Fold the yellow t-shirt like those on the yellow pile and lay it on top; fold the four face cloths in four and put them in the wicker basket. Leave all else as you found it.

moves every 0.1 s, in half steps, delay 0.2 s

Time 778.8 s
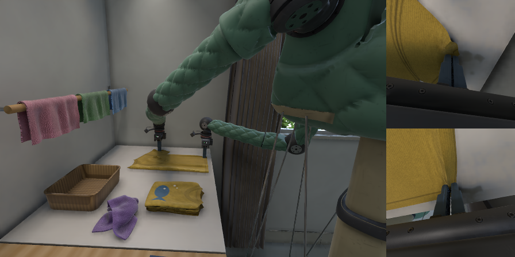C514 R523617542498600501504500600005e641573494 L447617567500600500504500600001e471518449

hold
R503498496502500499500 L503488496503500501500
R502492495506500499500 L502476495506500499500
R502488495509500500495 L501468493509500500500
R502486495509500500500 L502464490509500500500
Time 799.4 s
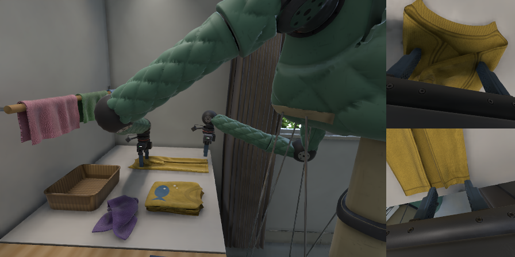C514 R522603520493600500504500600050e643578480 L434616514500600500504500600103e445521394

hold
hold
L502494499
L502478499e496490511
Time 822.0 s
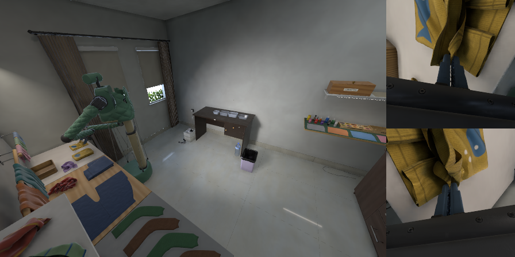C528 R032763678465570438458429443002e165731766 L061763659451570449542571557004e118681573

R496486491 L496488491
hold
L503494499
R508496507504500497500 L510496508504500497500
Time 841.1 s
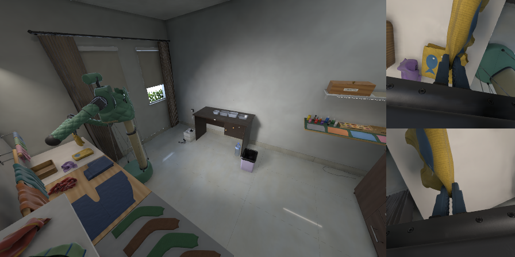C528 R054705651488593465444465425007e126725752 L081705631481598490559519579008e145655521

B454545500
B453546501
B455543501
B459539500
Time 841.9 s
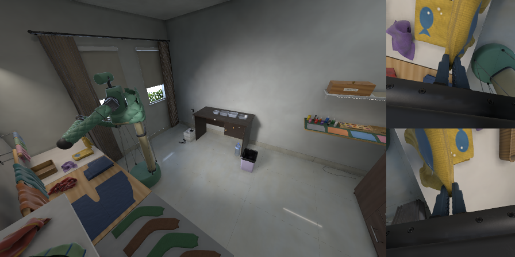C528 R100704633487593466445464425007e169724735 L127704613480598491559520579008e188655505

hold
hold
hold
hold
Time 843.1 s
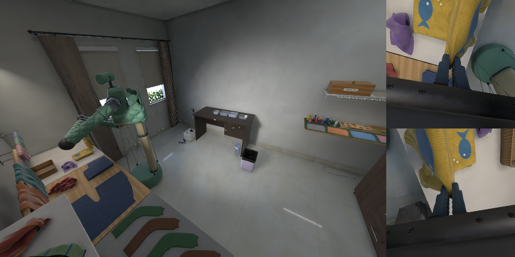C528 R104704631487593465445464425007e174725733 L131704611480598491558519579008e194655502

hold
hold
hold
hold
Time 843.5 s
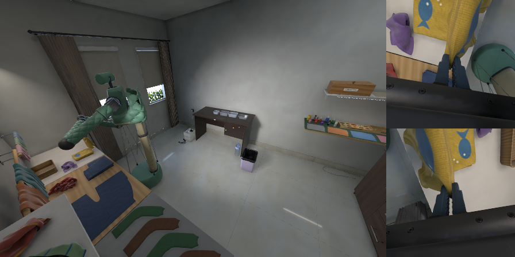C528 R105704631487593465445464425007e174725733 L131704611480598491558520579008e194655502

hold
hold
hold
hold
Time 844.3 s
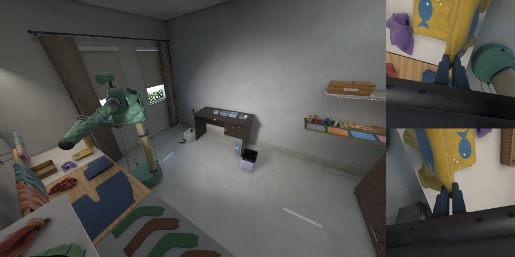C528 R104704631487593465445464425007e174725733 L131704611480598491558520579008e194655502

R496518495504500497500e471484516 L495518497503500499500
R495520497504500497500e470484513 L493520496503500499500
R494520494505500496500e469484511 L494522494503500499500
R492520493505500496500e467482510 L493522492503500499500
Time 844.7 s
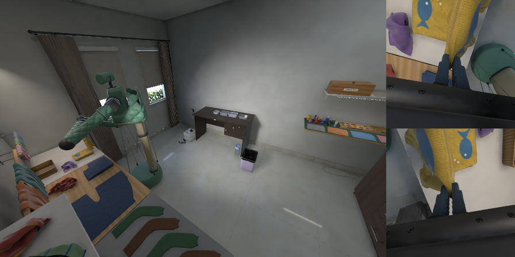C528 R104707630489594467444467424007e170722737 L130707610481598492559518579008e195657502

R491520491504500497500e462478511 L493520492503500499500
R492522489504500497500e470486502 L492522489504500497500
R490522485504500497500 L491520488
R489520483504500497500 L487520482
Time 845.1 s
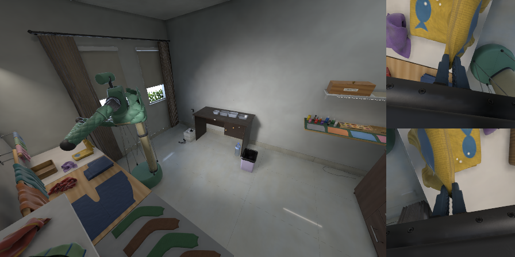C528 R102712629491595470443471423007e164719740 L128712609482598494559516579008e197658501

R488520480 L486520479500500500500
R487520477503502499500 L487522477501500498500
R485520478503502499500 L486522476
R484522475504500497500 L484522475503500499500
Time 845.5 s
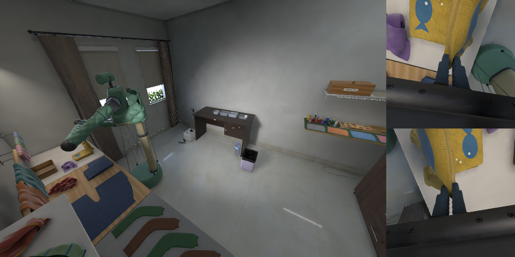C528 R099717625493596473443474422007e162719736 L125717605483598495559514579008e199659500

R484524475 L484522475
R486524476504500497500 L486524476
R485522478 L485526478501500498500
R483524477504500497500 L485526478
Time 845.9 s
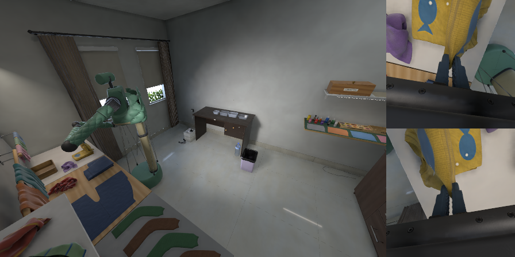C528 R095722620495597475442476422007e160718732 L122722600484599496559513580008e201660499

R485526478504500497500 L485524478503500499500
R486524479504500497500e490498465 L485524478
R492514486 L492514486
hold
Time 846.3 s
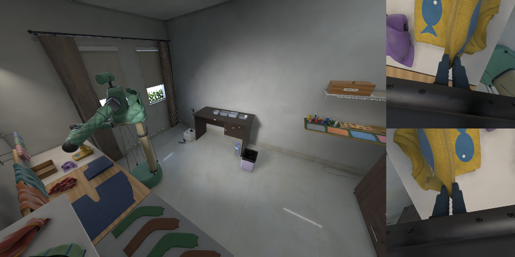C528 R092728615496597478442480421007e158718727 L118728595485599497559511580008e203661498

hold
hold
hold
hold
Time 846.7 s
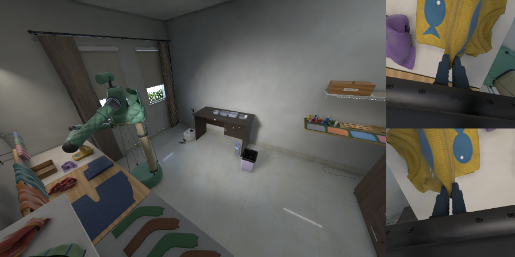C528 R090730613497598479442481421007e158718725 L117730593485599498559510580008e204661498

hold
R499498502 L499498502
hold
R501496503
hold
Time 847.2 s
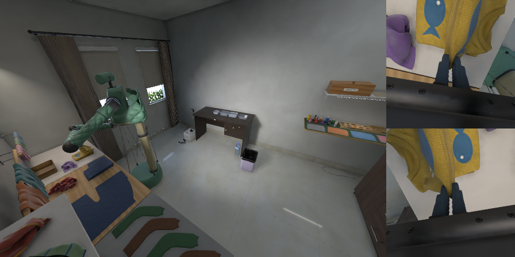C528 R090730613497598479442481421007e158718725 L117730594485599498559511580008e204661498

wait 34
R495510493501500498500 L496510491501500498500
R489522483504500497500 L489522483
R483528477504500497500 L485528478503500499500
R484528475504500497500 L485528478503500499500
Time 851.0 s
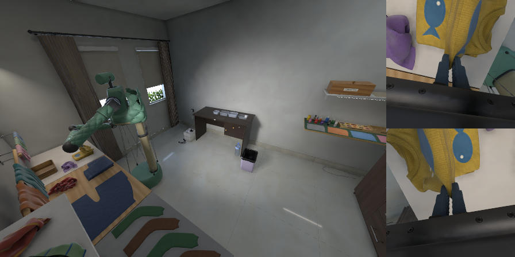C528 R090731613497598479441481421007e157718725 L116731593486599498559510580008e204661498

R485526478504500497500 L485526478503500499500e498502504
R485524481505500496500 L485526481503500499500e495502504
R487524482505500496500 L485524481503500499500
R488526480506500497500 L487526482504500497500
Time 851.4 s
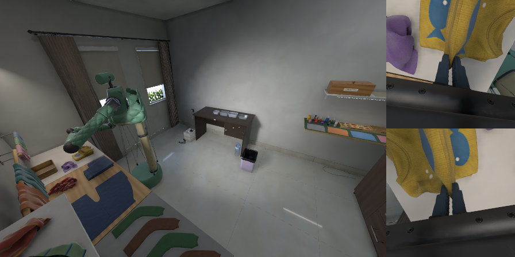C528 R086738607500598482441486421007e154716718 L112738588487599500560508580008e206662498

R487524482506500497500 L485524481
R486524483505500496500 L487524482501500498500
R488526484505500496500 L486524483501500498500
R488524484504500497500 L489524487503500499500
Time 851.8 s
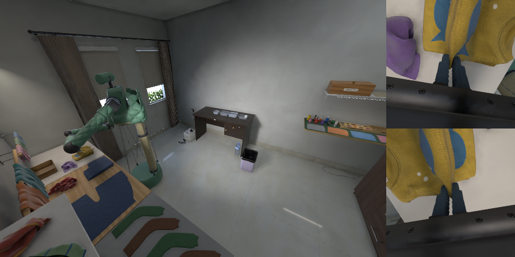C528 R083744603503599487441491420007e152715712 L109744583488599502560505580008e206663498

R489524487505500498500 L489524487503500499500
R491522491504500497500 L493522487503500499500
R494522490504500497500 L494522490501500498500
R493520492504500497500 L494522490501500498500
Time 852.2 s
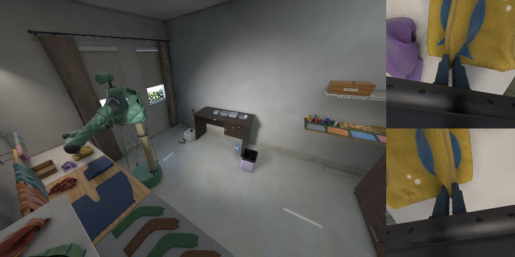C528 R080750600505599490441495420007e150714707 L106749580490599504560503580008e207665499

R493518492504500497500 L493520492501500498500
R492518493e493494467 L495518493503500499500
R495518493503500499500 L496516495
R497514496503500499500 L496514495501500498500
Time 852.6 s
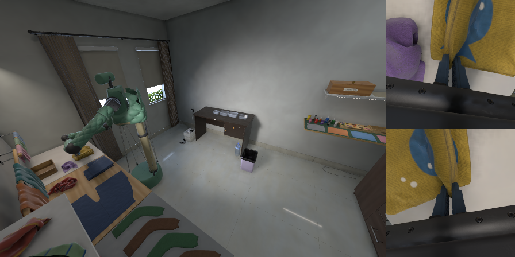C528 R079754598507599492441498420007e149713704 L105754578491599505560501580008e207666500

R498506499 L498508499
hold
hold
hold
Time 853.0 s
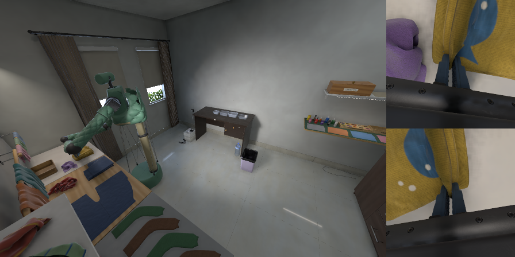C528 R077757596508599494441500419007e149713701 L104757576492599506560500580008e207667501

R498498499500500500509 L499498497500500500508
R497496496500500500517 L496498495500500500516
R497496494 L495496493
R495496493500502500523 L496496495500500500514
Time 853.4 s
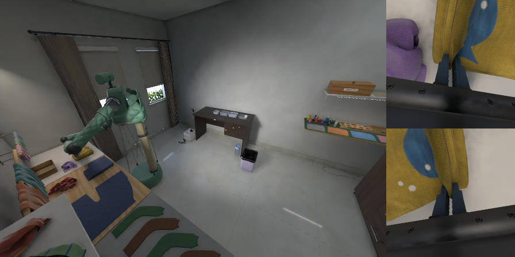C528 R077757596508599494441500419007e149713701 L104757576492599507560500580009e207667501

R494494494 L496494495
R496492495500500500508 L496494495499500502508
R496494495 L496494495
R496494495 L496494495
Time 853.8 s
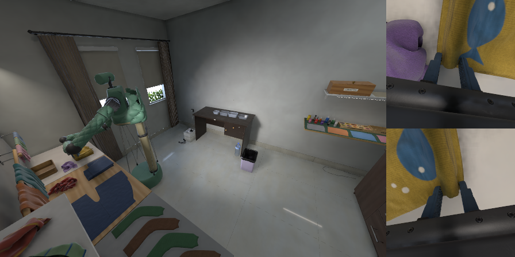C528 R076757594508599494440500420040e147712699 L102757574492599507560500580040e207667500

hold
R501494503 L500494500
R501484503 L502484501e487492502
R501472503500500500503 L502472501500500500503
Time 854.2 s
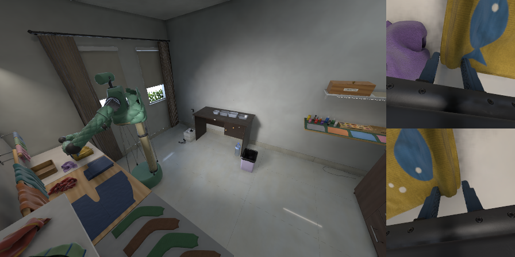C528 R075756593508599494440500420040e147711698 L102756573491599506560500580040e206667500

R498460504 L502460501
R500454504500500500504 L505458503500500500506
R499452506497500501500 L506454501498500499500
R498450508494500503504 L508452502497500501505
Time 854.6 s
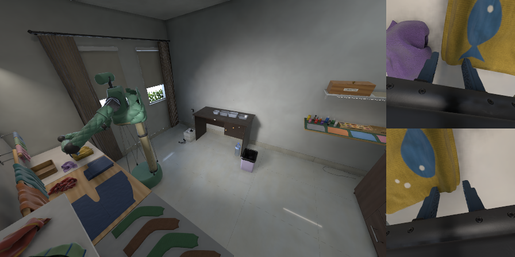C528 R075749593509599494440500420047e145710698 L102750573491599506560500580046e207663498

R496450516493500505500 L510450503496500503500
R496450520492500507505 L516450504494500503504
R496450528492500507500 L523450508494500503500
R496452532490500506504 L528452511495500504505
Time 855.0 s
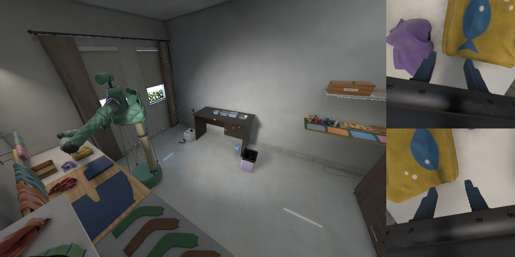C528 R074741595506599490440496420056e144710701 L104741573490599504560502580055e207660496

R497454539490500506500 L532452513495500504500e504482489
R496456545489500508504e504504534 L539454512494500503504e505480487
R495460550492500507500e506504535 L541458516494500503500
R496464553492500507504 L545464518495500504503
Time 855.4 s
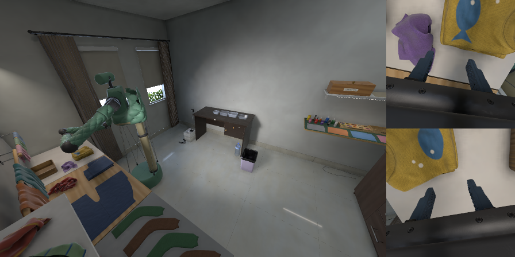C528 R073731602501599483441487420064e145711708 L109732575487599501560507580064e210657492

R495468554493500505500 L543466517496500503500
R495470550493500505500 L541470516496500503503
R496476545494500503500 L537474516495500502500
R498482538494500503500 L534480514
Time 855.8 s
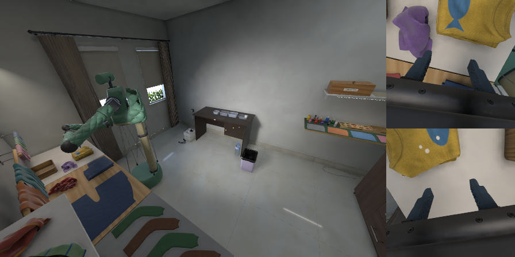C528 R072724612496597478442480421068e147712718 L118725577484599497559512580070e213654489

R498490524 L520488509
R501494510499500502503
hold
R502498501 L502498501
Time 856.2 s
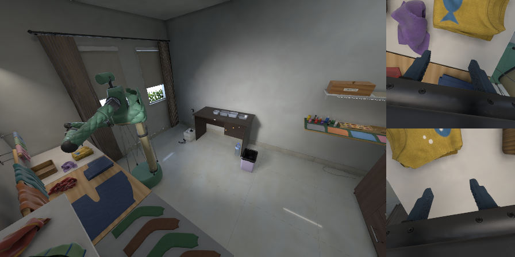C528 R071721618494596474442476422068e148712726 L123721580484599495559514580070e215653488

hold
hold
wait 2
R504490505498506499500 L503490499501496503500
R507484508494514499503 L505482496500492504503
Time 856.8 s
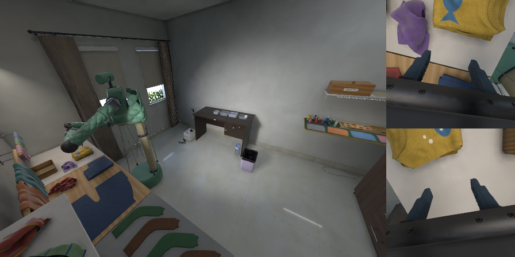C528 R071722618494596474442476422071e148712726 L123722579484599495559513580070e215653488

R510478510492520498500 L507476492502490505500
R515476510492522498504e521514486 L508474490502490505505
R513472509490522497500 L508472490502488505500
R515472510489524499500 L508470490503488506500
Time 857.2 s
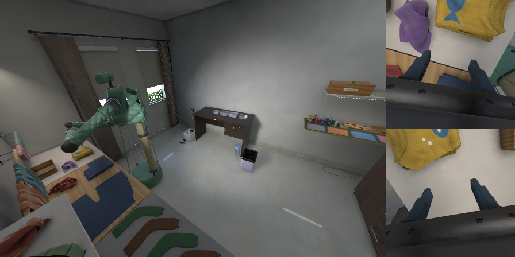C528 R072719619493596472436474428071e150714726 L124719578482598495555514582073e216653487

R510470515489526499500 L507468488503486506500
R513468514490528497505 L508468486503486506504
R515468515489530496500 L507466488503486506500e511484488
R515466515488532498500 L508464486503484506503e513486489
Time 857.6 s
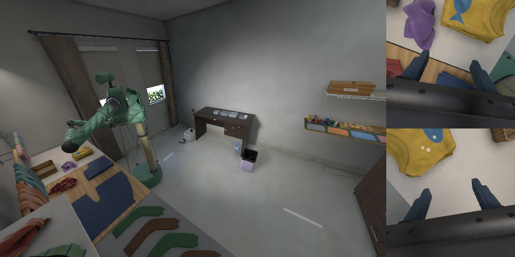C528 R075713622488593466422470445080e158718725 L125712575477597495546515588079e222651483

R514466517488532498500 L508460486502482508500
R515464518486532497505 L510460485502482508500
R515462518486534497500e533520473 L510460482502482508500
R517462519486536497500 L510460485502482508505
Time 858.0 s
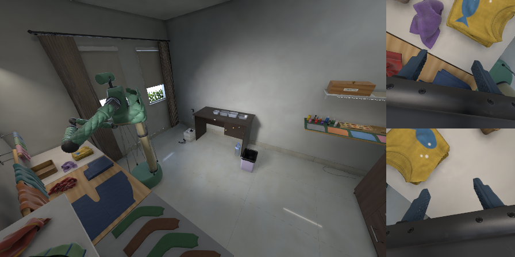C528 R078706625482591461411468466085e165722723 L127705572473596495534515593082e226648481

R515462518486536497500 L509460484502482508500
R516462520486536497505 L510458482504482509503
R516460520486536497500 L510456482504482509500
R516460520486536497503e531512460 L509456484504482509500
